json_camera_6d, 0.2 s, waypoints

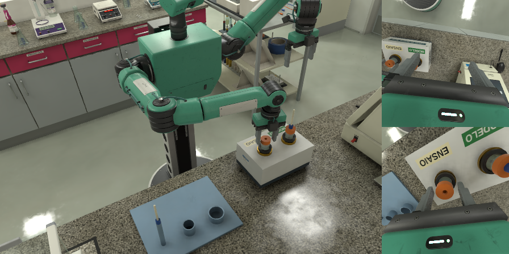R 285 47 1164, 5 76 65, 98 -17 13, 54. L 435 -271 1236, 7 77 64, 90 -32 29, 110. Base. Camera 981, -7 -77 -64
{"right": {"position": [0.285, 0.047, 1.164], "rotation": [-0.210, -0.625, 0.752, 0.976, -0.174, 0.128], "gripper": 0.054}, "left": {"position": [0.435, -0.271, 1.236], "rotation": [-0.425, -0.559, 0.712, 0.903, -0.318, 0.289], "gripper": 0.110}, "base": [0.000, 0.000, 0.000]}

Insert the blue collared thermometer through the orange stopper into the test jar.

{"right": {"position": [0.285, 0.039, 1.157], "rotation": [-0.210, -0.626, 0.751, 0.976, -0.173, 0.128], "gripper": 0.054}, "left": {"position": [0.435, -0.271, 1.236], "rotation": [-0.425, -0.559, 0.712, 0.903, -0.319, 0.289], "gripper": 0.110}, "base": [0.000, 0.000, 0.000]}
